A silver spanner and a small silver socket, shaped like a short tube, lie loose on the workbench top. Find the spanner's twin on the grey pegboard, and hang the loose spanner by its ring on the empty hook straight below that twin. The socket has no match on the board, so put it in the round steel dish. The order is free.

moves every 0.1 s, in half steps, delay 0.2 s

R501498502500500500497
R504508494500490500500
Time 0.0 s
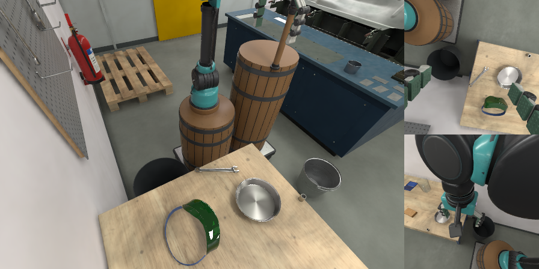C549 R551552390500600500549500413116

R512522482500476500490
R522540468500460500500
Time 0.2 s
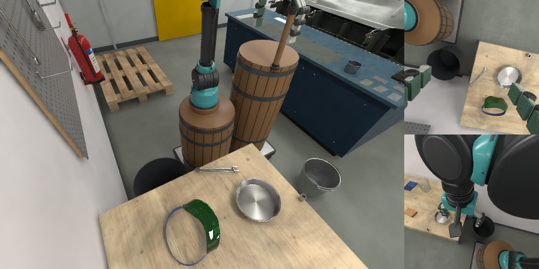C549 R551553389500600500552500414115

R529556454500446500493
R532564446500436500500
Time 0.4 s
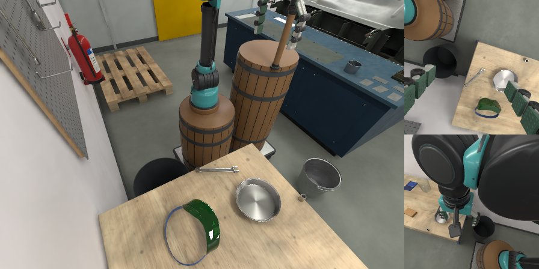C549 R554557386500600500563500423106

R533566442500432500492
R533568442500432500500
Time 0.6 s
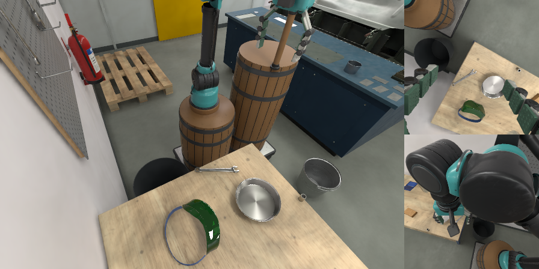C549 R557565380500600500580500440100

R535568443499432498491
R535568443499432498500
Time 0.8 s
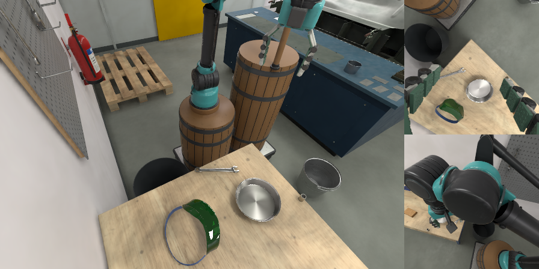C549 R561573373499600501593501463094

R534568444497432499492
R534566444498432501500
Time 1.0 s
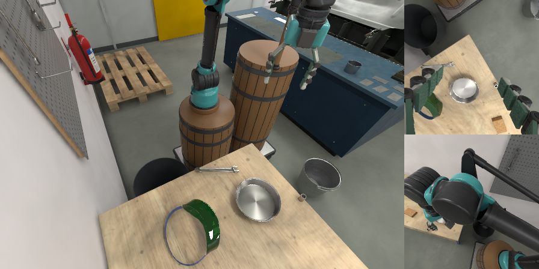C549 R564580367500600501599500488087

R534566444500432500492
R534568444500432500500
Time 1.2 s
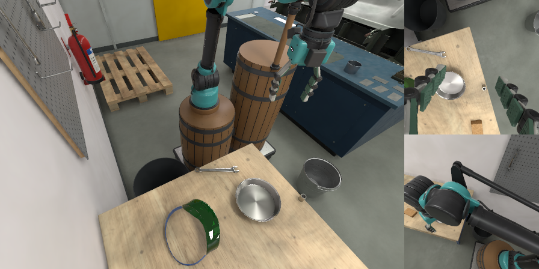C549 R568588360500600500599500513081

R534568444499432498492
R534566444499432498500
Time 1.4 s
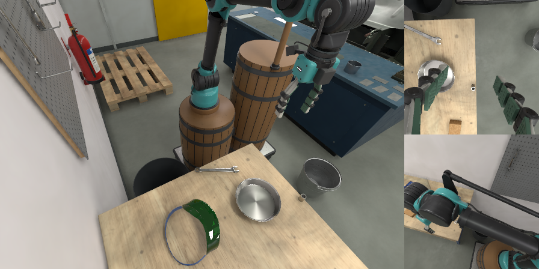C549 R572596354499600501592500538074

R534566444497432499492
R534566444498432501500
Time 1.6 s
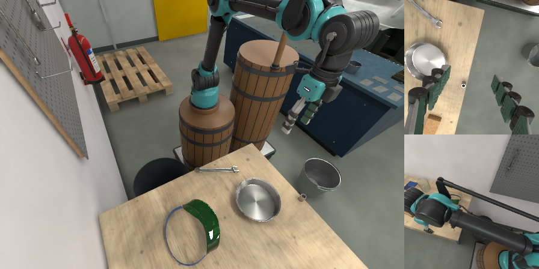C549 R576604347500600501579500561068

R534568444500432500492
R534568444500432500500
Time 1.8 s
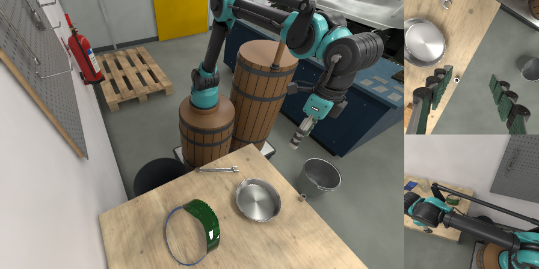C549 R579611341500600500561500579061

R534568444497432499493
R531570449497430499500
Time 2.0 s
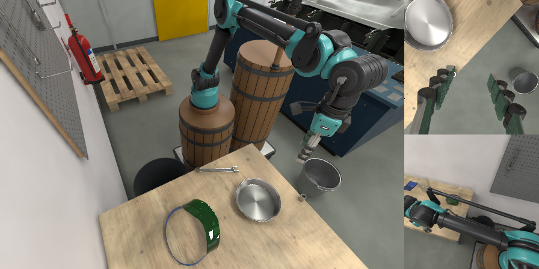C549 R583619334500600501539499592055

R528574452500430500494
R525574460500434500500
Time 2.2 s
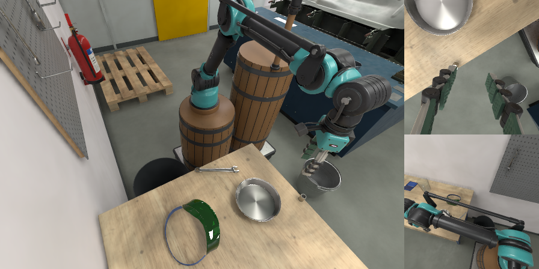C549 R587627328500600500514500599049

R521574466499440498500
R515560477499452498500
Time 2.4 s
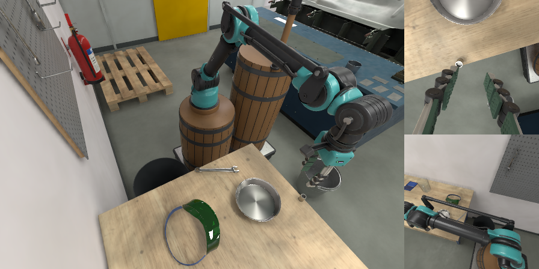C549 R589636323500600501488499599044

R509540486498466501500
R504520494498480501500
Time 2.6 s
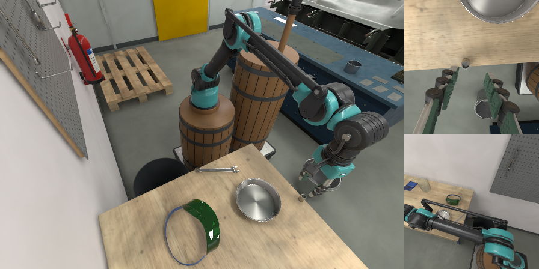C549 R591643320500600501470499595044

R502506499
hold
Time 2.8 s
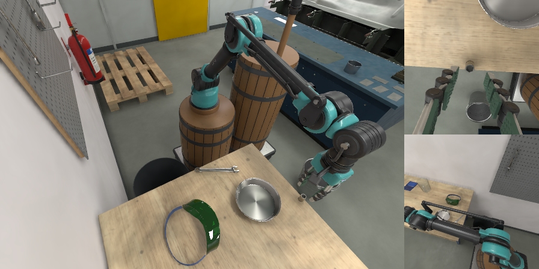C549 R592646319500600500462500592044

hold
hold
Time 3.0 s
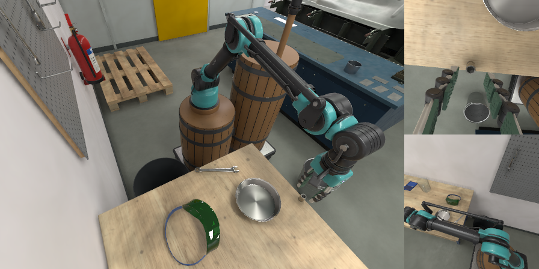C549 R592646319500600500461500592044

hold
hold
R500494504
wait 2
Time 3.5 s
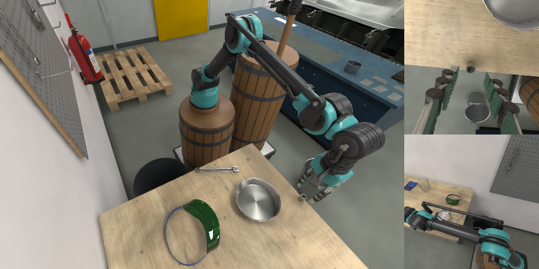C549 R592646319500600500461500592044

hold
R499512503
R500528500
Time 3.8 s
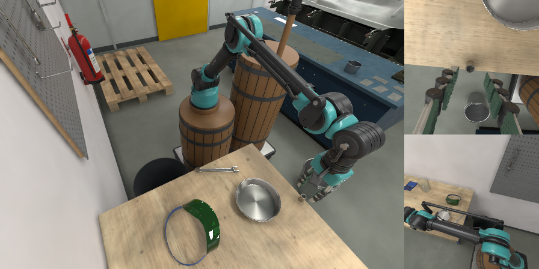C549 R592646320500600500461500592044

R499536498
R499536498
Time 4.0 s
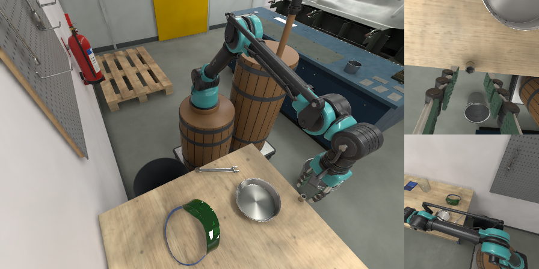C549 R592649319500600500461500592044

R500528500
R500520500
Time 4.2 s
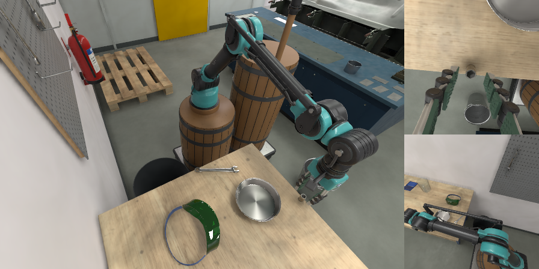C549 R592654319500600500461500592044

hold
R499500503
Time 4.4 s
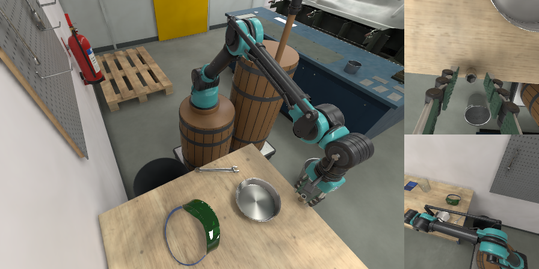C549 R592656319500600500461500592044

hold
hold
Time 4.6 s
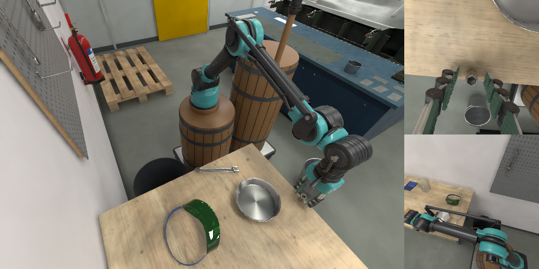C549 R592657319500600500461500592044

R501498502500500500460
R501498502500500500460
R501496502500500500460
hold
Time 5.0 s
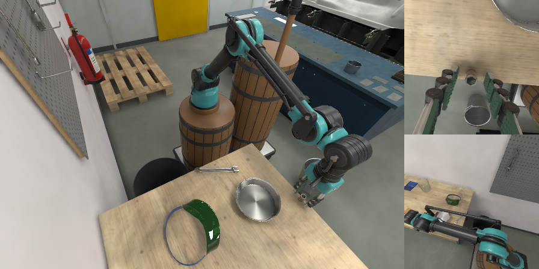C549 R592657319500600500461500592044

R499496503500500500465
R499498503
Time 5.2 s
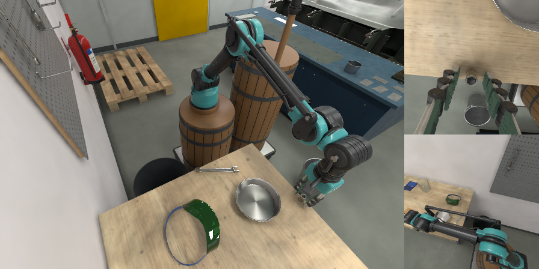C549 R592657319500600500461500592029

hold
hold
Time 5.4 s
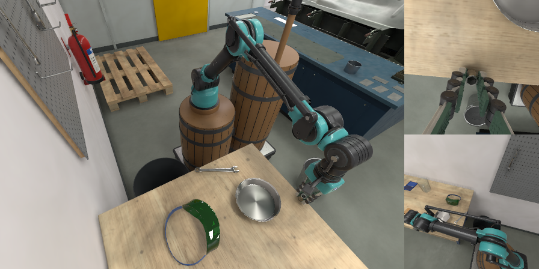C549 R592657319500600500461500592018

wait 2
R501474502
R498450501
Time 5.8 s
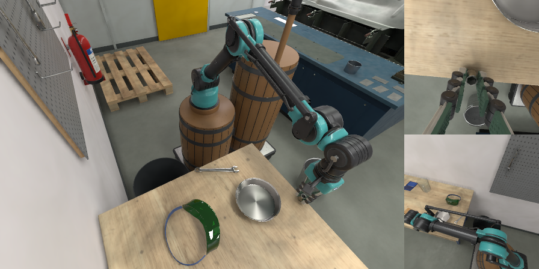C549 R592657319500600500461500592017

R483430500500502500500
R463426500500504500500
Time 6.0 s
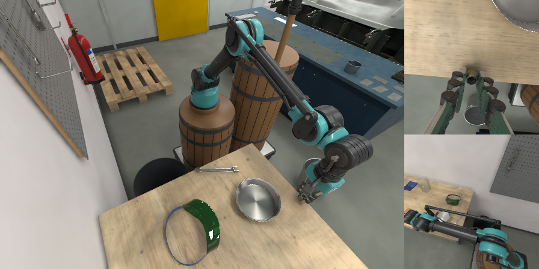C549 R592653319500600500461500592017

R432450497499510498500
R407482494499514498500
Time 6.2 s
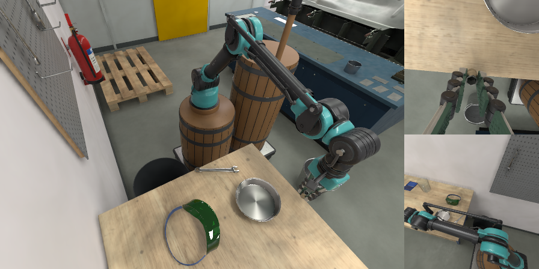C549 R589646319500600500462499593017

R396500492500514500500
R396504494499512503500
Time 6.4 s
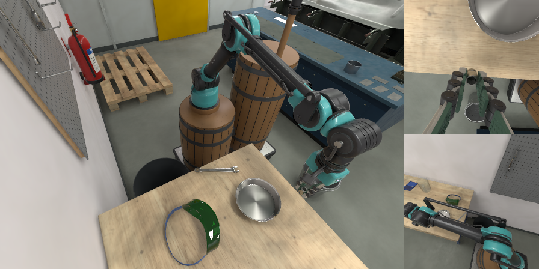C549 R581642318500600500466500594017

R401504494499512503500
R412504494501512502500
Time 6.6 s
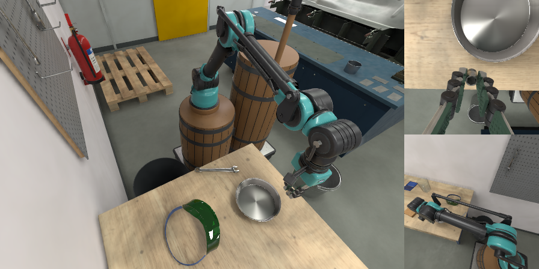C549 R570642317501600500471500596017

R434502496501510502500
R457500500
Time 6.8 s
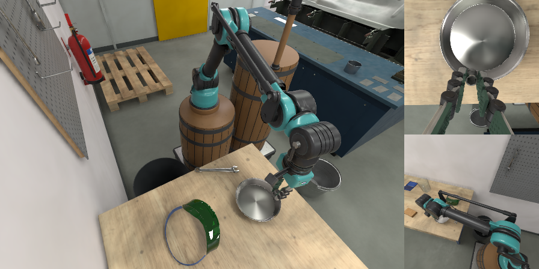C549 R559643316500600500476500597017

R481498501498502501500
hold
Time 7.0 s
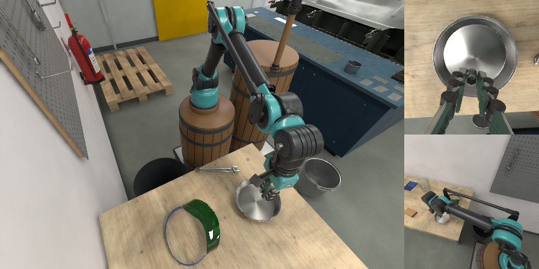C549 R553644315500600500479500598017

R501496502
hold
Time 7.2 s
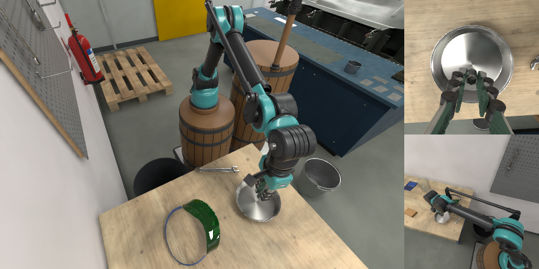C549 R551644315500600500479500598017

R499498503
R499510503
R499524503
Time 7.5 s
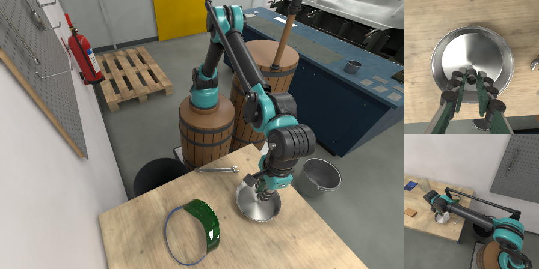C549 R551644315500600500479500598017

R499532503
R499532503
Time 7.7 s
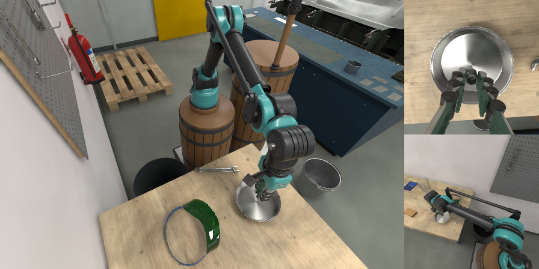C549 R551646315500600500479500598017

R499526503
R499516503500500500517
